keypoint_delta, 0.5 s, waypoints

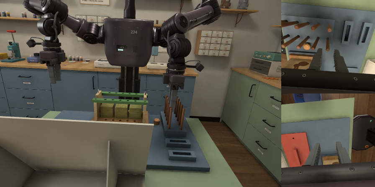R -353 195 693, 0 100 0, 2 0 100, 36. L 135 244 608, 0 100 0, -2 0 -100, 26. Base. Camera 409, 2 33 94, 100 -5 0

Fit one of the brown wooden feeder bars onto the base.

R500500500500500500500500500 L501522501499500501499500501 B500500500
